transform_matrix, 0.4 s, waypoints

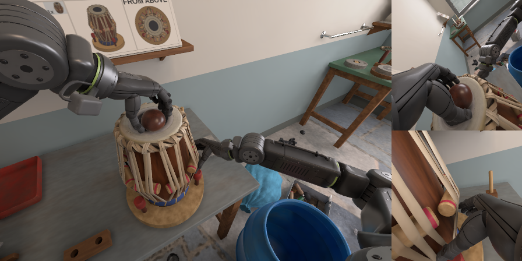R 466 -85 848, -11 81 -57, 99 14 1, 81, tips 12 -10 103, 18 89 104, 3 90 105, -10 90 102, -24 88 85. L 412 -2 1073, 7 -12 -99, -51 85 -14, 53, tips 12 -7 104, 18 -72 106, 3 -72 106, -11 -72 102, -23 -73 92. Base. Head -14 43. Camera 134 -21 1289, 71 -18 -68, -24 -97 0
right matrix: -0.082 0.991 -0.109 0.466 0.564 0.137 0.815 -0.085 0.822 0.005 -0.570 0.848; gripper: 0.081; thumb: 0.012 -0.010 0.103; index: 0.018 0.089 0.104; middle: 0.003 0.090 0.105; ring: -0.010 0.090 0.102; little: -0.024 0.088 0.085
left matrix: -0.860 -0.505 0.069 0.412 -0.510 0.852 -0.116 -0.002 0.000 -0.135 -0.991 1.073; gripper: 0.053; thumb: 0.012 -0.007 0.104; index: 0.018 -0.072 0.106; middle: 0.003 -0.072 0.106; ring: -0.011 -0.072 0.102; little: -0.023 -0.073 0.092
base: 0.000 0.000 0.000
head: -0.245 0.748

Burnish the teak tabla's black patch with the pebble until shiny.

right matrix: -0.082 0.991 -0.109 0.466 0.564 0.137 0.814 -0.085 0.822 0.005 -0.570 0.848; thumb: 0.013 -0.010 0.104; middle: 0.003 0.089 0.106; little: -0.024 0.088 0.086
left matrix: -0.860 -0.505 0.069 0.412 -0.510 0.852 -0.117 -0.003 0.000 -0.136 -0.991 1.073; gripper: 0.044; thumb: 0.012 -0.008 0.104; index: 0.018 -0.066 0.106; middle: 0.003 -0.065 0.106; ring: -0.010 -0.063 0.102; little: -0.023 -0.071 0.092
